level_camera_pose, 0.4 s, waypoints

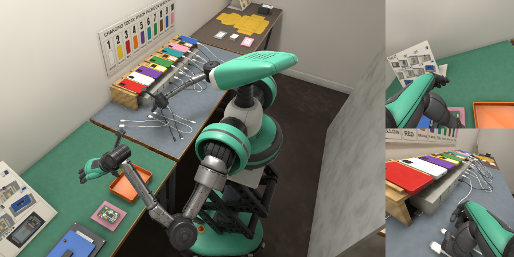R -165 967 1096, -40 91 14, 33 0 94, 11, tips 17 28 107, 18 66 108, 6 43 74, -10 40 66, -21 39 60. L -297 812 525, 1 98 18, 100 0 -3, 96, tips 15 12 123, 21 -106 124, 4 -106 125, -13 -107 122, -28 -104 102. Base. Camera 1014, 5 72 70, 100 -6 0
R459742524460591514533500594011t500500500i500500500m500500500r500500500l500500500 L426703381501598518600500497096t500500500i500500500m500500500r500500500l500500500 B500500500

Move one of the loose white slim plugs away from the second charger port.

R457747521460590514533500595011m500500499r500500499
